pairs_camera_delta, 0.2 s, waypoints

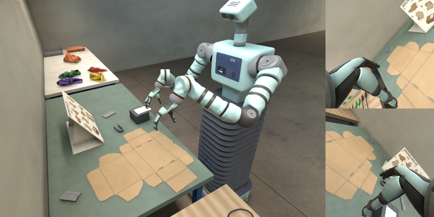R -56 -23 1229, 4 87 50, -87 27 -40, 81, tips 13 -10 103, 18 89 104, 3 90 105. L 11 71 869, 4 87 50, 87 -27 41, 81, tips 13 10 103, 18 -89 104, 3 -90 105. Base. Camera 1576, -4 -87 -50

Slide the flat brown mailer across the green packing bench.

R: position x=+0 y=+6 z=+2 thumb thumb_x=+0 thumb_y=+0 thumb_z=+0 index index_x=+0 index_y=+0 index_z=+0 | L: position x=+0 y=+7 z=+3
